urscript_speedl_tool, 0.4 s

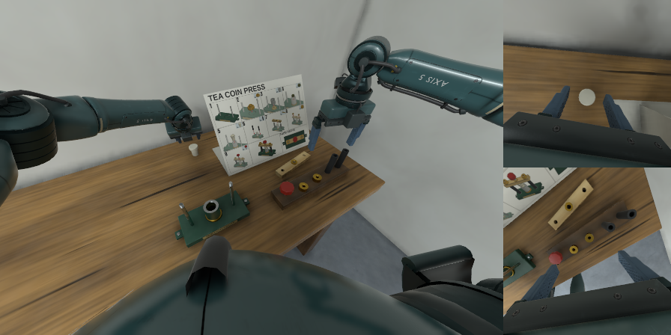R 226 294 379, 0 100 0, 98 0 18, 110. L -252 405 554, -20 84 51, 94 0 35, 63. Base. Head -11 46. Camera 499, 0 72 69, 100 0 0

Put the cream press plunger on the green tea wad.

speedl(in_tool([0.000, 0.000, 0.000, 0.00, 0.00, 0.00]), a=5) # right
rq_move(0) # right
speedl(in_tool([0.016, -0.001, 0.022, 0.00, 0.05, 0.01]), a=5) # left
rq_move(110) # left
set_base([0.000, 0.000, 0.000])
set_head([0.00, 0.00])
